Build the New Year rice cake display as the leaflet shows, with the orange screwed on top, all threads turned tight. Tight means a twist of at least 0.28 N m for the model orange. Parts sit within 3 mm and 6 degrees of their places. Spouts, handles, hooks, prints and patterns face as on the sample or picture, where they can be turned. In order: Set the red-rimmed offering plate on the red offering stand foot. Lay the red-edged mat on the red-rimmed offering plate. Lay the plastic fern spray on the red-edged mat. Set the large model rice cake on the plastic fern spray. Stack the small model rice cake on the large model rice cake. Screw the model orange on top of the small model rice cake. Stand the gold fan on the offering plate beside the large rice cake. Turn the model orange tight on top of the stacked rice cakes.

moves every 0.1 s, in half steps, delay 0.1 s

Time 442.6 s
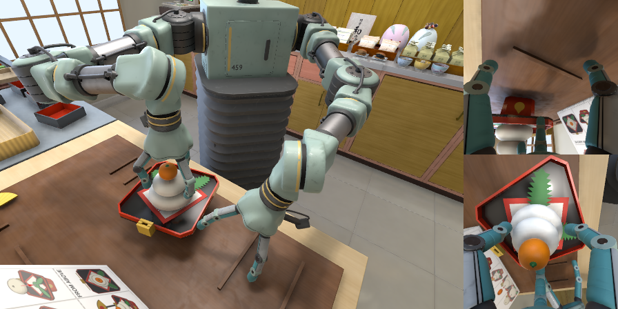C539 R471597340501600500597499523093t500441646i545526646m455525646e407549367 L508615317463593503537518409142t500582647i571459647m429459646e570551373

R499496503
R497496503500504500500
R498496505500510500500
R498496505500520500500
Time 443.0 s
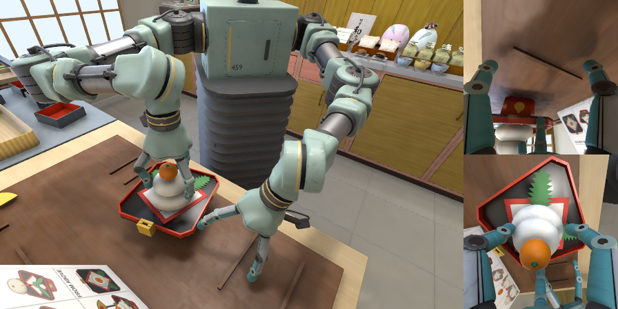C539 R471597340501600500597499522090t500446647i545526646m454526647e407549367 L508615317463593503537518409142t500582647i571459647m429459646e570551373

R498498505500530500500
R497498503500540500500
R495498504500544500500
R495498504500548500500
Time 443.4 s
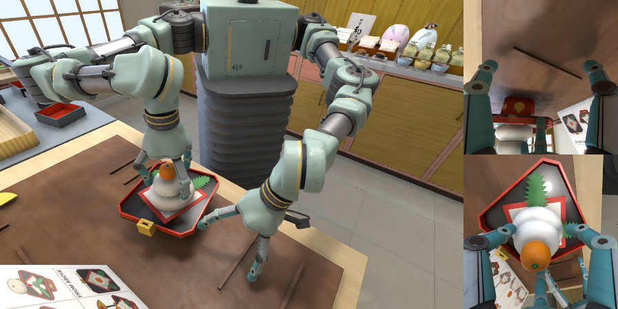C539 R470597341501600500600499508090t500447647i545526646m454526647e406550368 L508615317463593503537518409142t500582647i571459647m429459646e570551373

R497496503500548500500
R497496503500548500500
R499496503500548500500
R499496503500546500500
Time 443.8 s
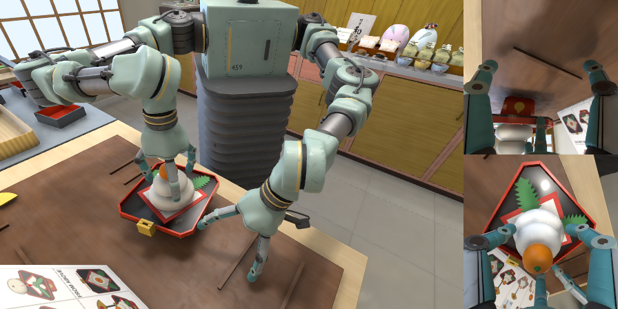C539 R469597341501600500598499481090t500447647i545526646m454526647e406552368 L508615317463593503537518409142t500582647i571459647m429459646e570551373

R502498504500544500500
R502498504500540500500
R502498504500532500500
R502496504500520500500
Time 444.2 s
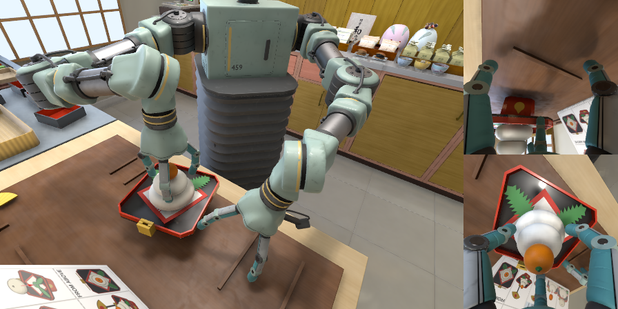C539 R469597341501600500590499457090t500447647i545526646m454526647e406553368 L508615317463593503537518409142t500582647i571459647m429459646e570551373

hold
hold
hold
R499498503t500503500i496498501m504498500 L498496505
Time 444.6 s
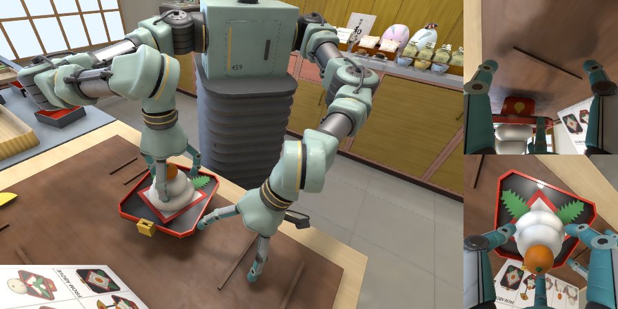C539 R469597341501600500586499449090t500447647i545526646m454526647e406554368 L508615317463593503537518409142t500582647i571459647m429459646e570551373

R495498504t500504500i495497501 L494496507
Rt500504500i496497500m504498500
Rt500505500i496497500m504498500
Rt500505500i496497500m500500499 L498498505m499499500
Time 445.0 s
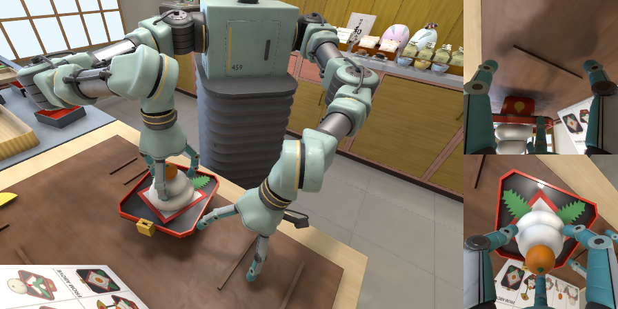C539 R469597341501600500586499450082t500451647i541524647m457525647e406554369 L507615317463593503537518409142t500582647i571459647m430460647e569551373

Rt500505500i496498500
Rt500505500i495498500
Rt500505500i495498500
Rt500502500i495497500m500500501 L501498506500500500500m498498499
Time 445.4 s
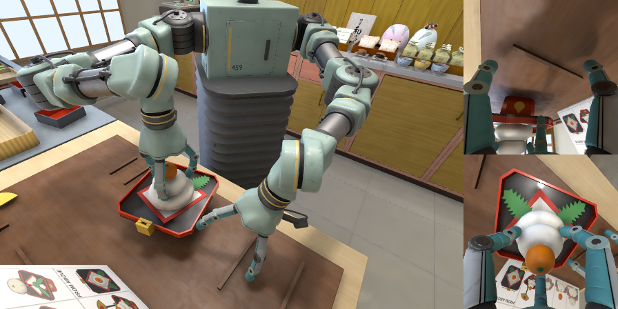C539 R468597341501600500586499450074t500457647i537521647m457525646e406554369 L507615317463593503537518409142t500582647i571459647m430460647e569551373

Rt500507498i492495498m509495500
Rt500520495i477486492m525485495
Rt500531489i464479482m538478486
Rt500533487i462478479m540477483 L502496504
Ri462478480 Lm498497499
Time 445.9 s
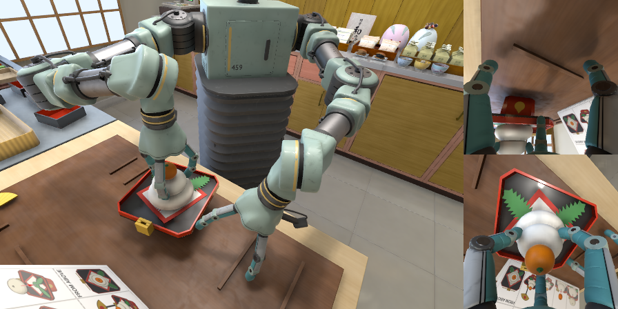C539 R468597341501600500586499450069t500459646i534520646m459524646e406554369 L507615317463593503537518409142t500582647i571459647m429460647e569551373

Rt500532488
hold
hold
hold
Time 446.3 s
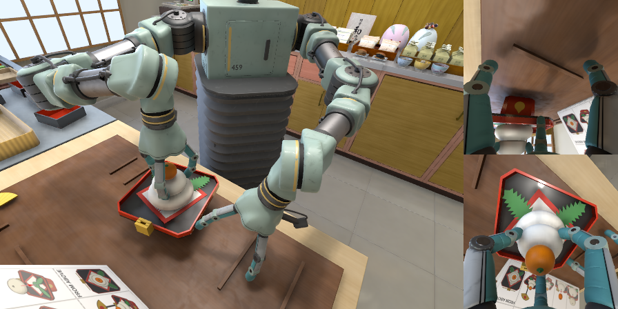C539 R468597341501600500586499450069t500459646i534520646m460524646e406554369 L507615317463593503537518409142t500582647i571459647m429459647e569551373

Lm499497498
hold
hold
hold
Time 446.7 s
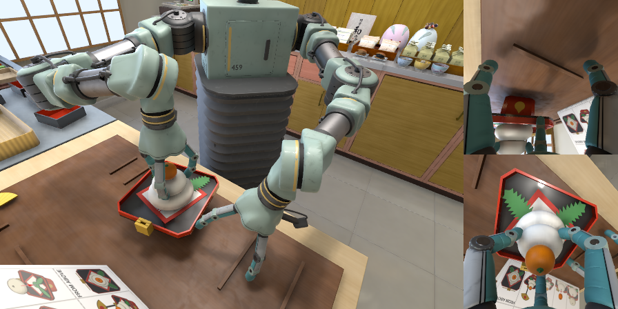C539 R468597341501600500586499450069t500459646i534520646m460524646e406554369 L507615317463593503537518409142t500582647i571459647m429459646e569551373

Lm498498499
hold
Rm539476483
Ri463477480
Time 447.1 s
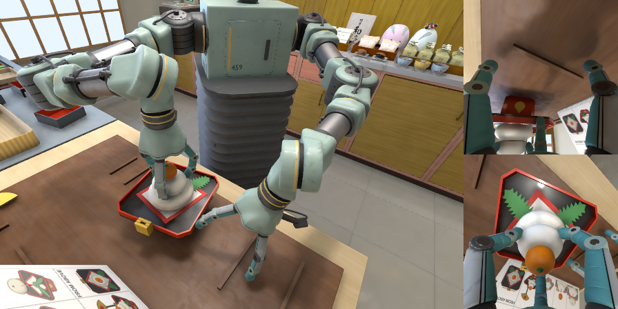C539 R468597341501600500586499450069t500459646i534520646m460524646e406554369 L507615317463593503537518409142t500582647i571459647m429459646e569551373

hold
Lm498498500
hold
hold
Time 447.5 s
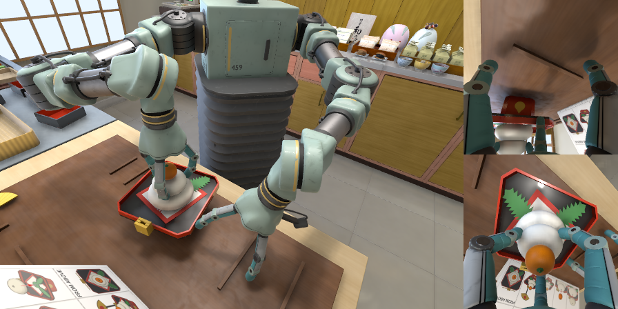C539 R468597341501600500586499450069t500459646i534520646m459524646e406554369 L507615317463593503537518409142t500582647i571459647m429458647e569551373

Lm498499499
hold
hold
Ri464476481
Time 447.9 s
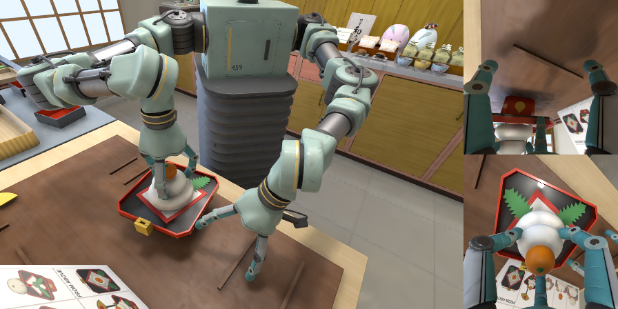C539 R468597341501600500586499450069t500459646i534520646m459524646e406554369 L507615317463593503537518409142t500582647i571459647m429459647e569551373

Lm499498499
hold
hold
hold
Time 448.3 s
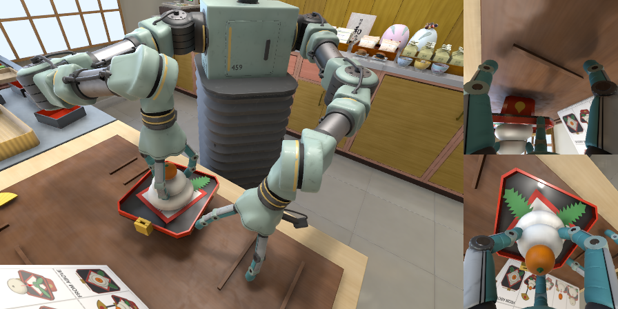C539 R468597341501600500586499450069t500459646i534520646m460524646e406554369 L507615317463593503537518409142t500582647i571459647m429459647e569551373

hold
hold
Lm499499499
hold
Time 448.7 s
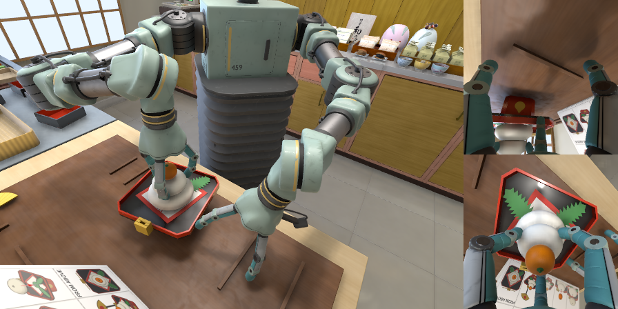C539 R468597341501600500586499450069t500459646i534520646m460524646e406554369 L507615317463593503537518409142t500582647i571459647m429459647e569551373

Rm538475483
hold
hold
R501496502
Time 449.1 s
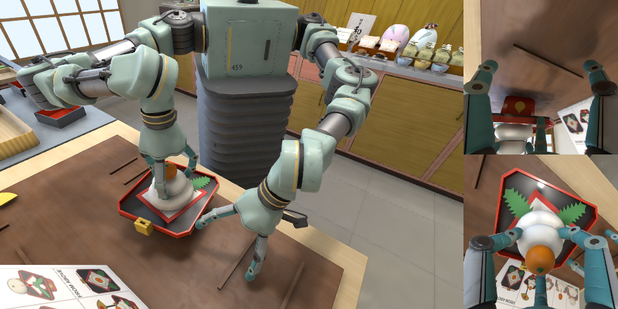C539 R468597341501600500586499450069t500459646i534520646m460524646e406554369 L507615317463593503537518409142t500582647i571459647m429459646e569551373

hold
hold
R501500502500496500500 L500498504
R501502502500488500500 L497498503m500499500
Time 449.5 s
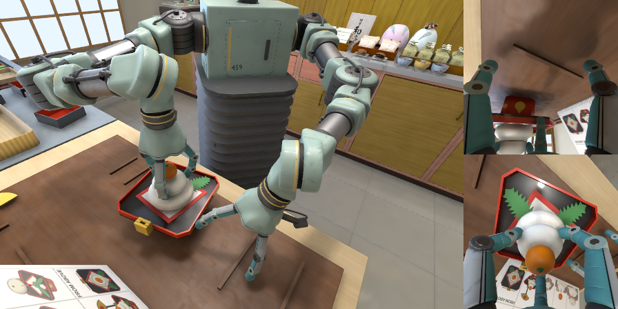C539 R468597341501600500586499450069t500459646i535520646m460524646e406554369 L507615317463593503537518409142t500582647i571459647m429459646e569551373

R501504502500478500500 L495498504
R501506502500468500500 L495498503
R501506502500460500500 L495498503
R499506503500454500500i467475482m540478483 L493498503
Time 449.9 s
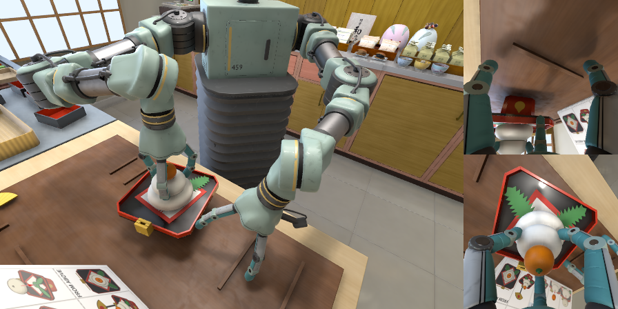C539 R468597341501600500591499460069t500458646i532520646m457521646e405553369 L506615317462593503537518409142t500582647i571459647m431459647e568551373

R500506500500450500500i469475483m542480483 L493498503m496498498
R501506502500450500500i471474483m544482483 L493498503
R503506501500448500500i473473483m545485483 L490500502m492498497
R503506503500450500500 L490500502m489499496
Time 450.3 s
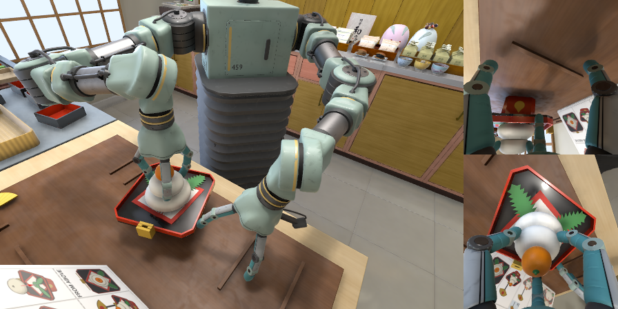C539 R467597341500600500598500482069t500457646i528521645m453516646e405552369 L506615317462592503537519409142t500582647i571459647m436458648e568551373

R503506503500456500500i476471484m548489484 L488500503m487498496
R506504504501466497500i479470485m550492484 Lm485498495
R508504503501472497500 Lm483497494
R509504505501476497500i481469485m551495484 Lm479500493
